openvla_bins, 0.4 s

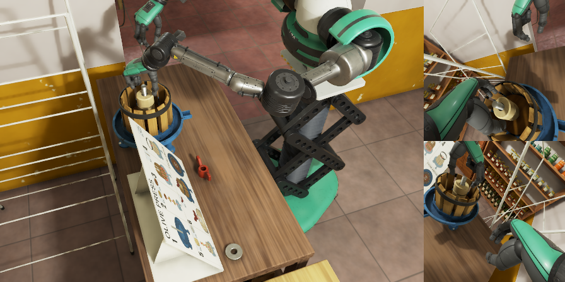R -215 -353 1373, -2 68 74, -77 46 -44, 26, tips 15 26 124, 24 67 125, 6 67 125, -10 40 66, -21 39 60. L -210 -165 1207, -2 67 74, 86 39 -33, 61, tips 15 -9 124, 24 -85 126, 6 -85 126, -10 -41 61, -22 -40 55. Base. Camera 1018, 2 -67 -74

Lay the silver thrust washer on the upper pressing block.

128 128 128 128 128 128 68 128 128 128 128 128 128 128 128 128 128 128 128 128 128 128 149 139 95 128 129 130 164 128 128 128 127 128 128 128 128 128 128 128 129 129 128 130 128 128 128
